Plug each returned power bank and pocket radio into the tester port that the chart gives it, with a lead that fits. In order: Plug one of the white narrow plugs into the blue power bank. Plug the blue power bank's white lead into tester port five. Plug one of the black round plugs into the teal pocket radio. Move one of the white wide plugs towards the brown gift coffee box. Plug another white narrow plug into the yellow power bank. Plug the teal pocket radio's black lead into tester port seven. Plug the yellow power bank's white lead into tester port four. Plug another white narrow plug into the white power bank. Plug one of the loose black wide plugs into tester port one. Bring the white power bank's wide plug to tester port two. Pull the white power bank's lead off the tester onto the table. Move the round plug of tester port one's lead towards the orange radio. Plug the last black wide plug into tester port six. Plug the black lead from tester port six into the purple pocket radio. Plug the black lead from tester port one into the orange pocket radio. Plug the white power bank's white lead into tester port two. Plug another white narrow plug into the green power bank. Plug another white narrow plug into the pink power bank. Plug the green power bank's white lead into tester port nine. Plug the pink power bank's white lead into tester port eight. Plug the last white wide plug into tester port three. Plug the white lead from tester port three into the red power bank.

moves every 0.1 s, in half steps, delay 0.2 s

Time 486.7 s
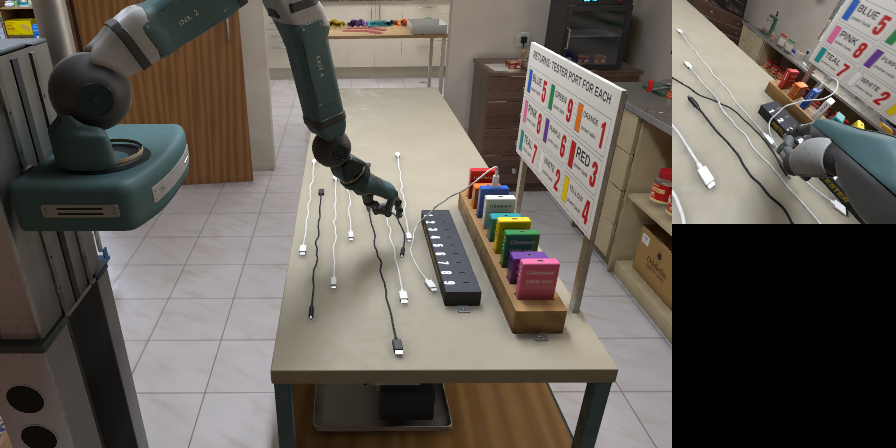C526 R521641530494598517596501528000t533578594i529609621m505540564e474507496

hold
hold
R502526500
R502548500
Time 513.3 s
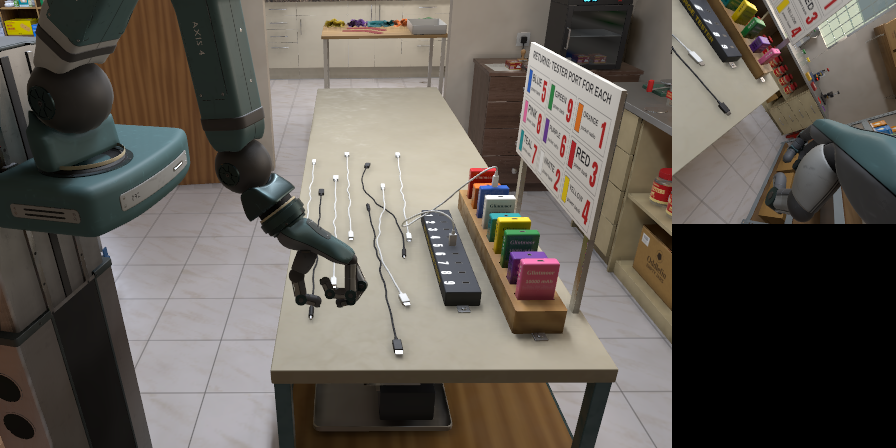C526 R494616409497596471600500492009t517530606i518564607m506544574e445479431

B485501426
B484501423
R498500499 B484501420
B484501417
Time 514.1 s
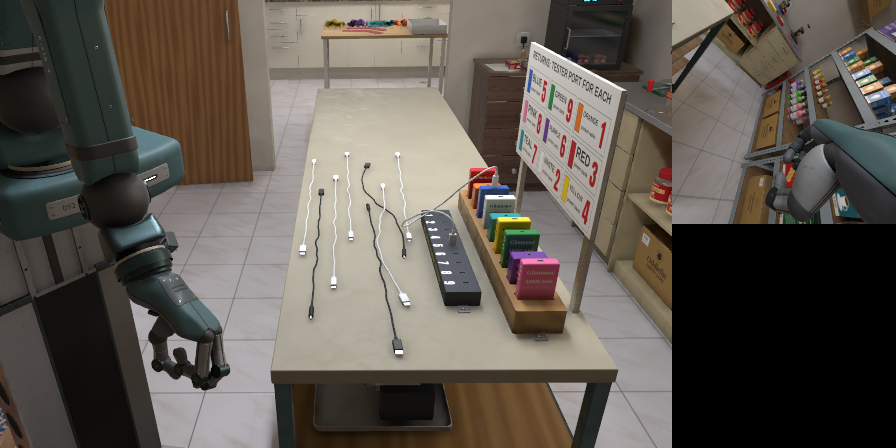C526 R448616373484596475585500448009t517530606i518564607m506544574e415479414

B483501415
B484501416
B484501418
B485501422
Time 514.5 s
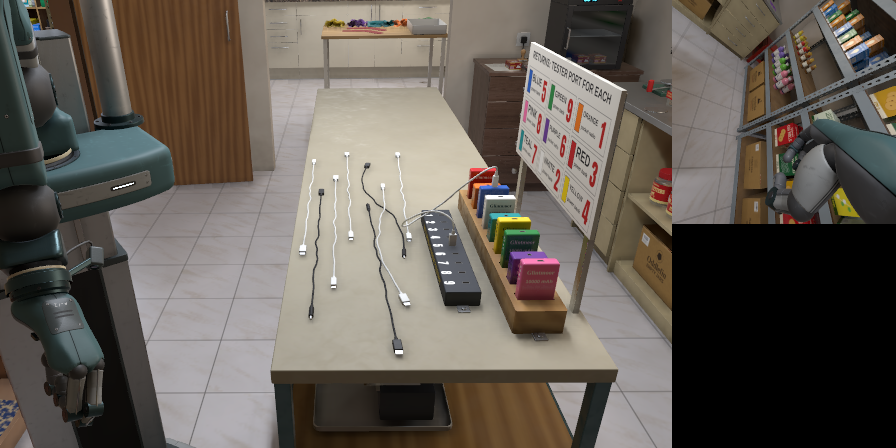C526 R418616363478596480570500428009t517530606i518564607m506544574e396479411

B485501425
B486501428
B486501432
B487501437
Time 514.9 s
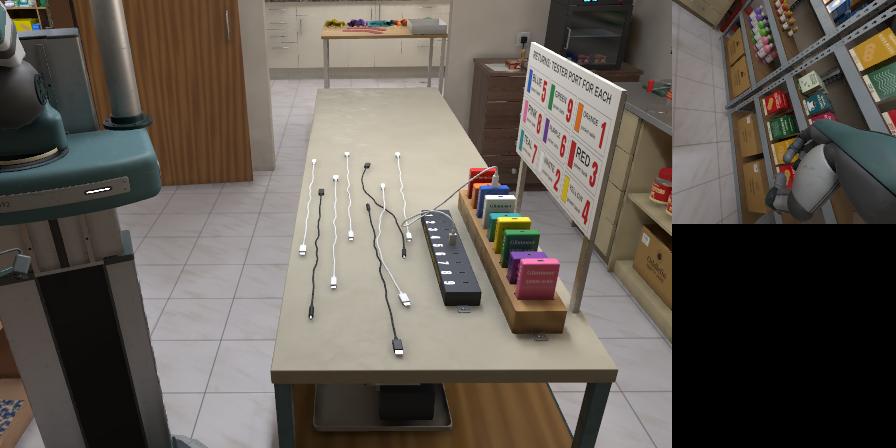C526 R389616361474596485551500414009t517530606i518564607m506544574e379479413

R500498500 B489501442
B490501447
B491501454
R500500500 B492501461
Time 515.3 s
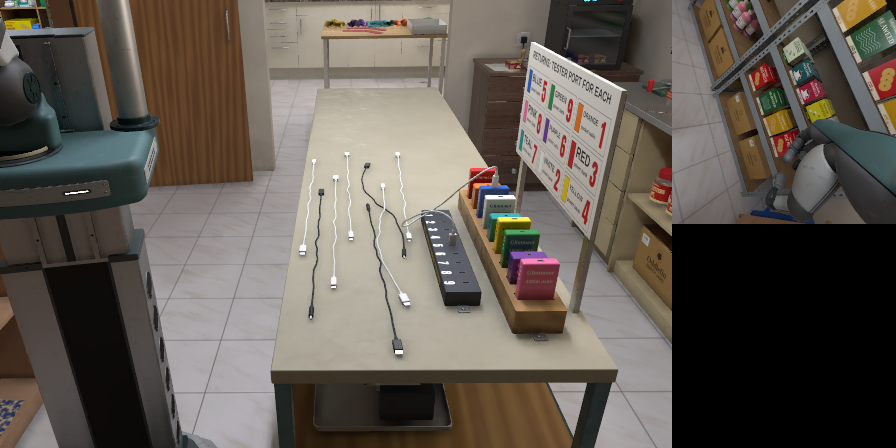C526 R365616364472596490534500406009t517530606i518564607m506544574e366479417

B493501466
B494501473
B496501479
R500500500 B497500486
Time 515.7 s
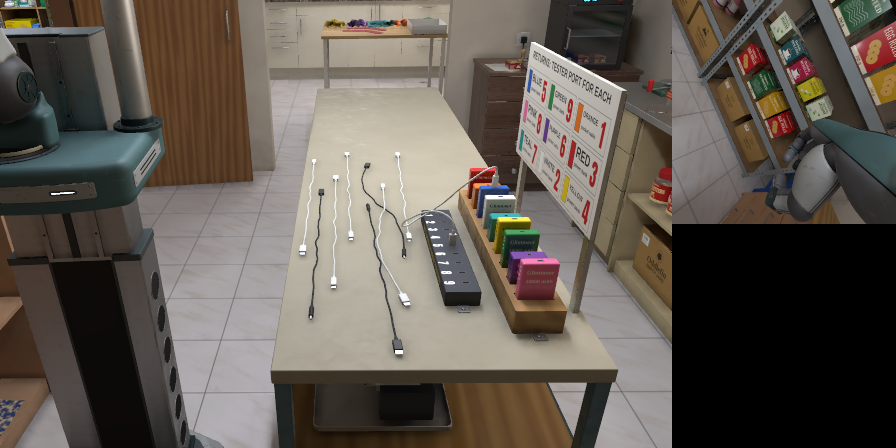C526 R352616368471596493523500403009t517530606i518564607m506544574e359479420

R502502500 B499500493
B498500498
B493500500
B486500500
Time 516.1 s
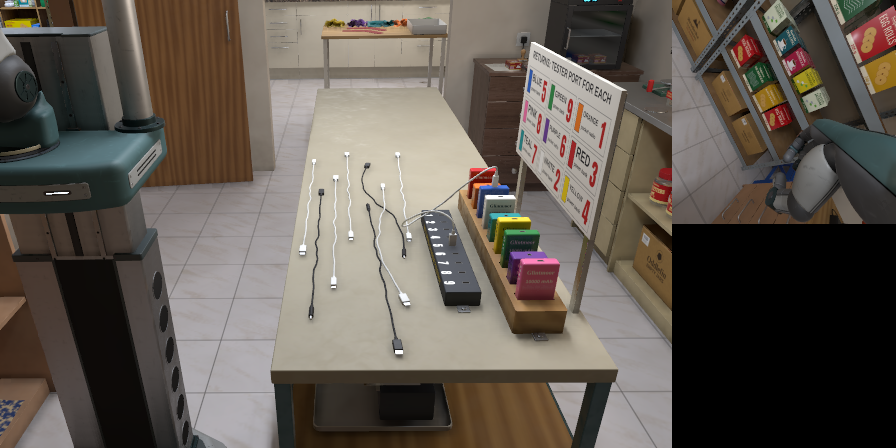C526 R348616370471596494520500402009t517530606i518564607m506544574e357479421

B480500501
B473500501
R500498500 B467500501
B461500501
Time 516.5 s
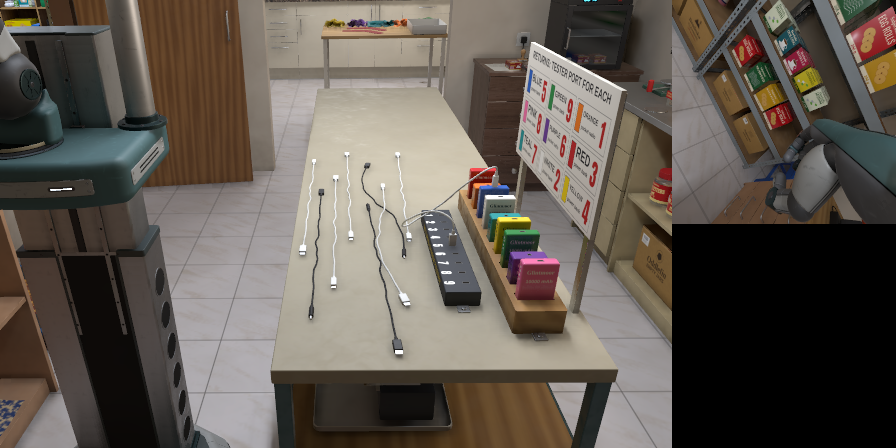C526 R347616376471596495520500402009t517530606i518564607m506544574e357479429

B455500501
B449500501
B445500500
B441500500
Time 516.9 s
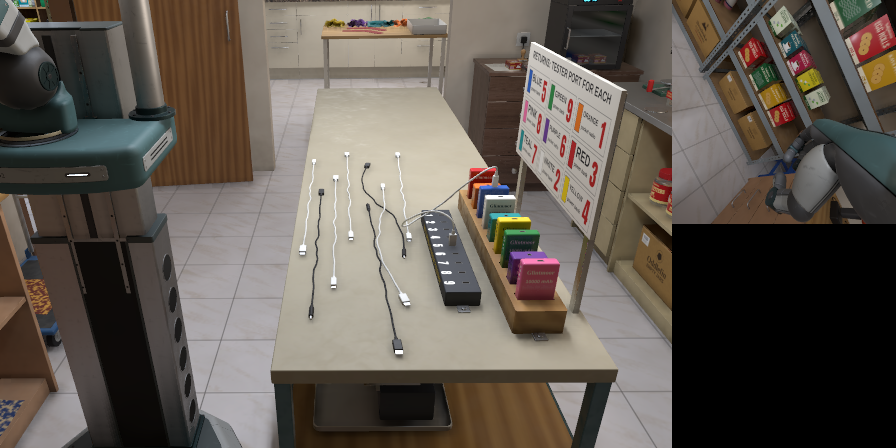C526 R347616394471596495520500402009t517530606i518564607m506544574e357479449

B437500499
B433500499
B431500499
B429500499
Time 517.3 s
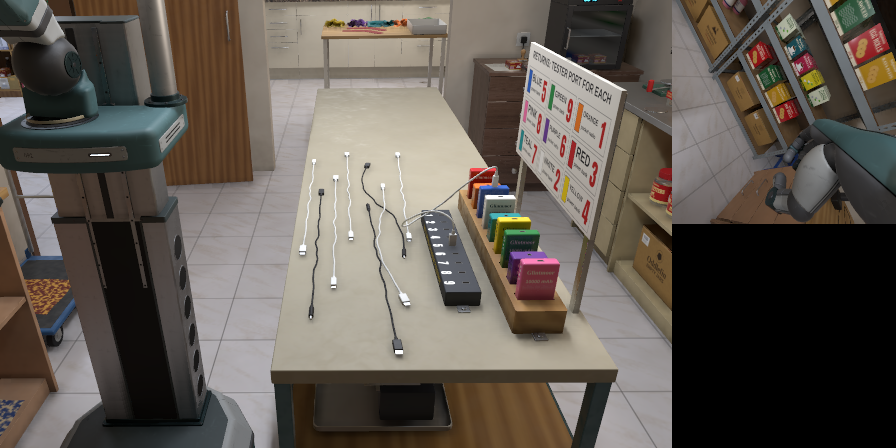C526 R347616420471596495520500402009t517530606i518564607m506544574e357479476

B427500499
B427500499
B427500500
B427500500
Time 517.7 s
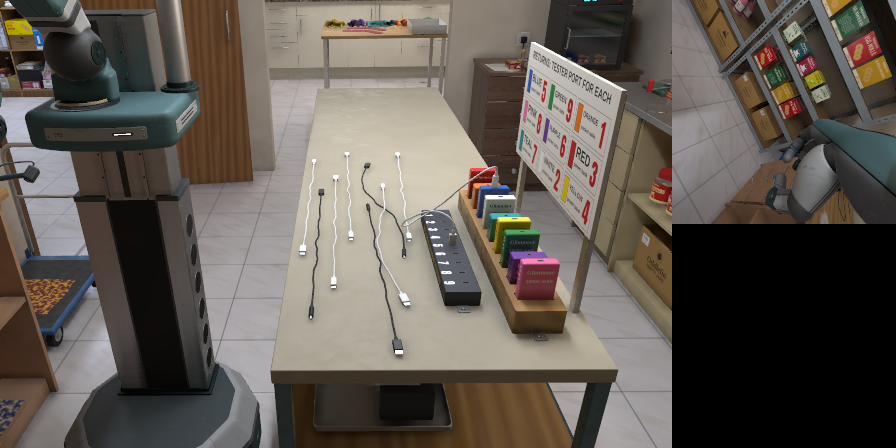C526 R347616451471596495519500402009t517530606i518564607m506544574e356479507

B429500499
B431500499
B434500499
B436500499
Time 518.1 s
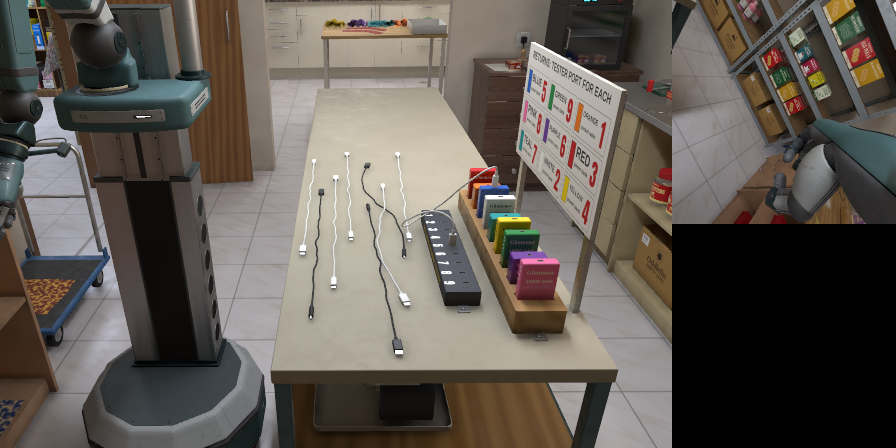C526 R347616483471596494519500402009t517530606i518564607m506544574e356479538

B440500499
B445500500
B449500500
B454500500
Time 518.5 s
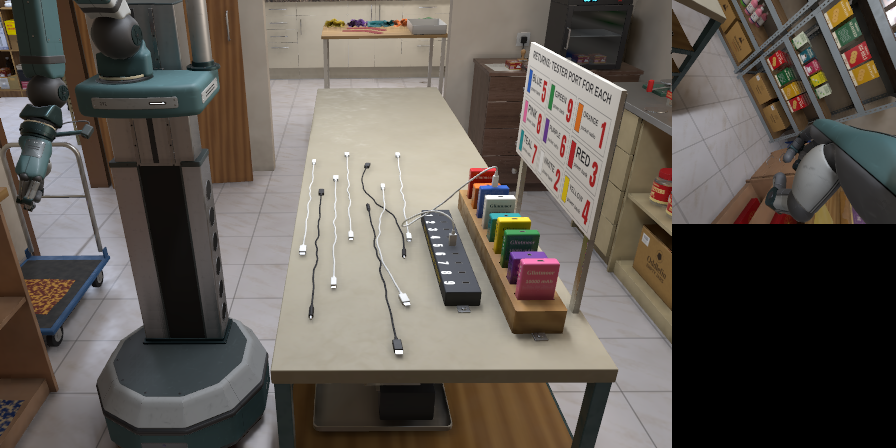C526 R346616510471596494519500402009t517530606i518564607m506544574e356479564

B460500500
B466500500
B472500499
B479500499
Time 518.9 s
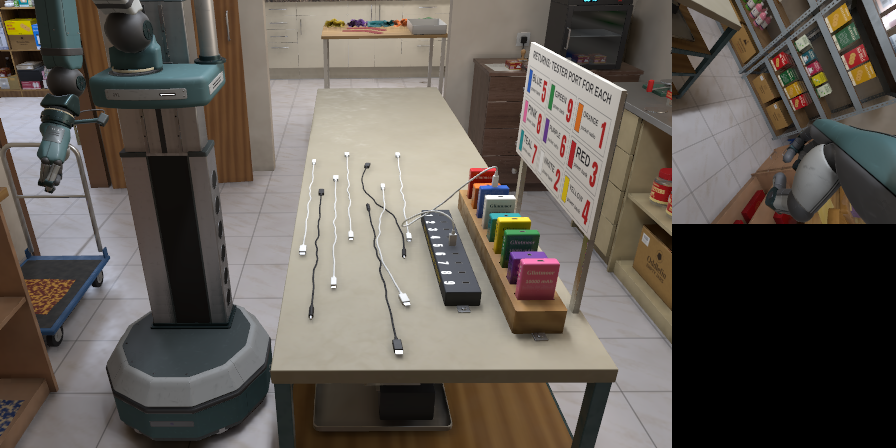C526 R346616529471596494519500402009t517530606i518564607m506544574e356479582

B486500500
B492500500
B498500501
B501500505
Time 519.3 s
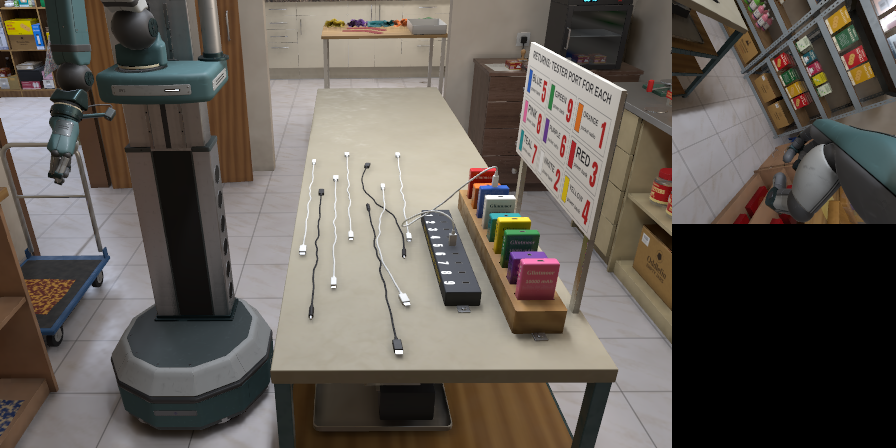C526 R346616537471596494519500402009t517530606i518564607m506544574e356479589

B503500512
B504500520
B506500527
R502500500 B507500534
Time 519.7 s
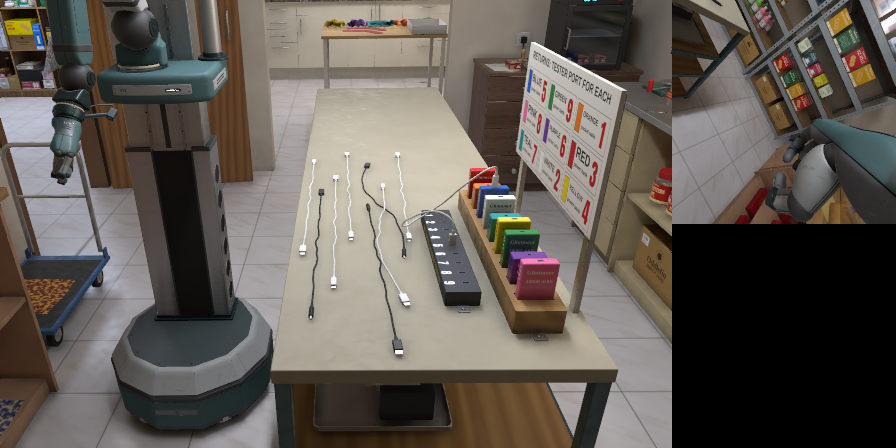C526 R349616536471596494521500402009t517530606i518564607m506544574e359479588

B508501540
B508501546
B509501551
B511501556
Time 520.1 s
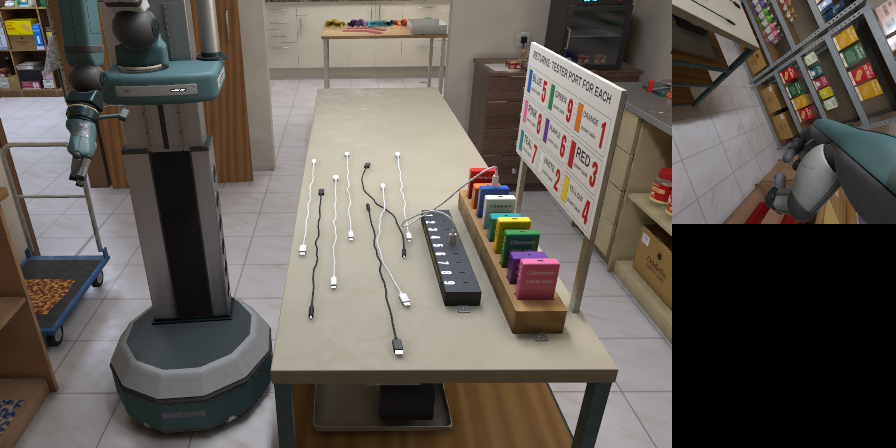C526 R363616532472596491532500405009t517530606i518564607m506544574e367479584

B512501561
B513501565
B514501570
R502500501 B514501574
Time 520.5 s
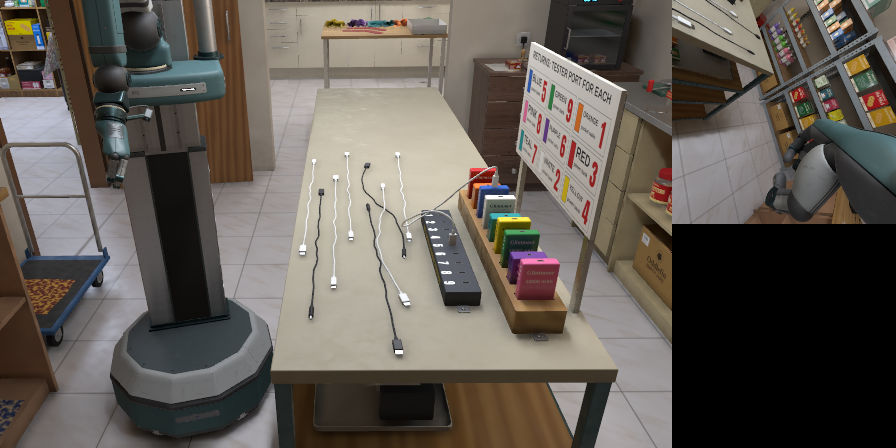C526 R384616528474596486548500412009t517530606i518564607m506544574e380479580

B515501578
B515502580
B515502581
B516502582
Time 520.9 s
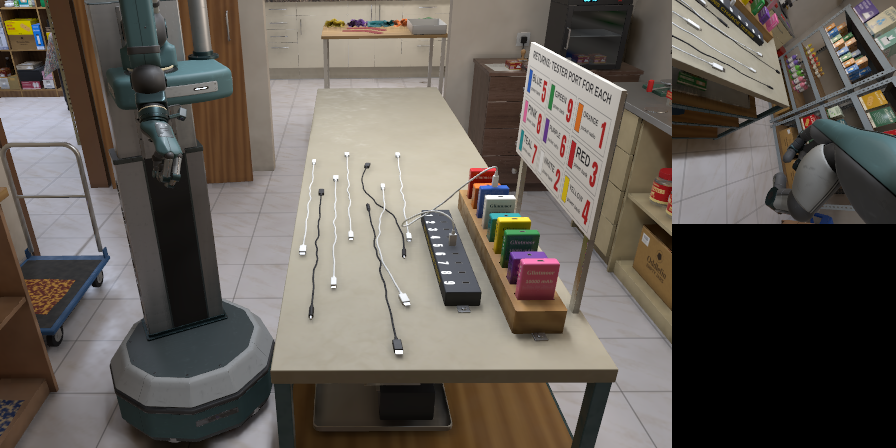C526 R413616530478596481567500425009t517530606i518564607m506544574e397479579

B516502583
B516502584
B516502584
B516502583
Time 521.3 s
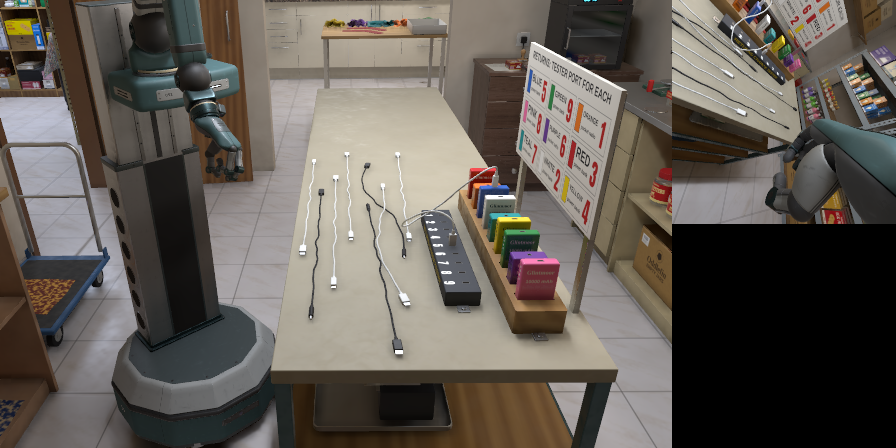C526 R443616539484596476583500445009t517530606i518564607m506544574e416479582

B516502582
B515502580
B515502577
B514502574
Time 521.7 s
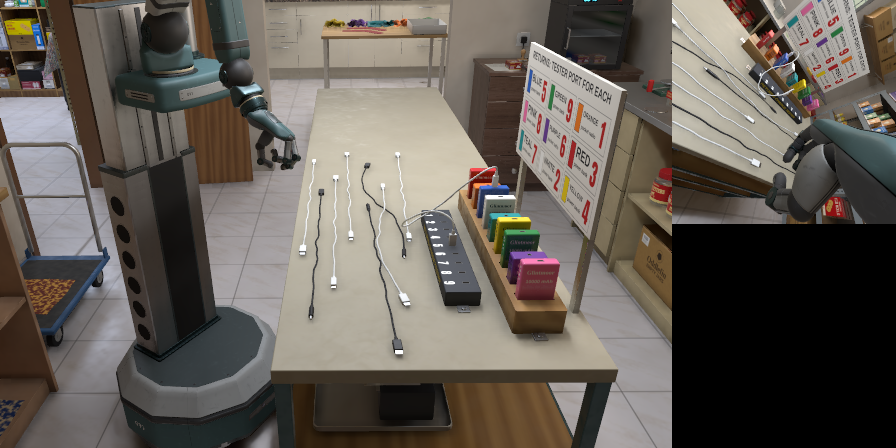C526 R471616555490596472595500467009t517530606i518564607m506544574e433479590

B513502572
R500500500 B512502567
B512502563
B511501558
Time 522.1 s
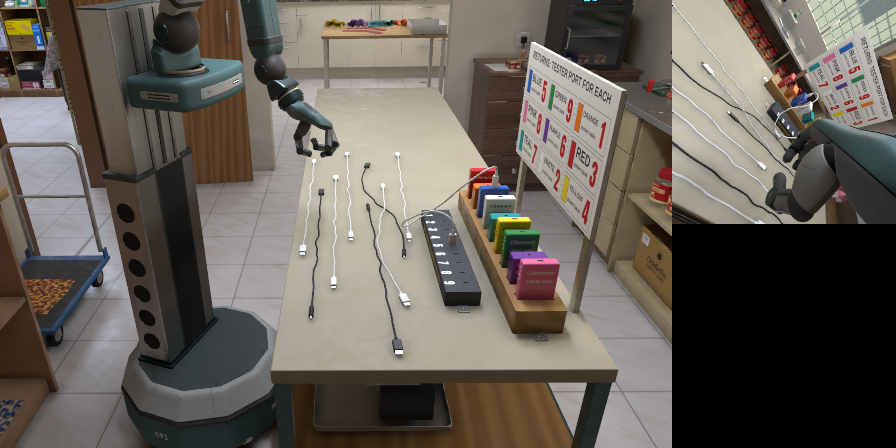C526 R491616574497596471599500489009t517530606i518564607m506544574e446479600

B510501553
B509501549
B508501543
R500500500 B506501537
